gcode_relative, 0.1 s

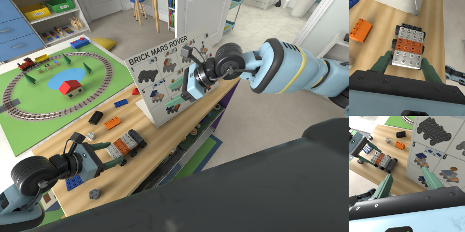R 504 -111 189, 30 67 -68, 91 -41 -1, 73. L 421 138 48, 35 -62 -70, -88 -48 -1, 74. Base. Camera 181 -22 544, 54 -17 -82, -30 -95 0

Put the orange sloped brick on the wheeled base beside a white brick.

T2 G91 G1 X0.7 Y-0.3 Z10.2 A0.0 B0.2 C-0.2 S73.7
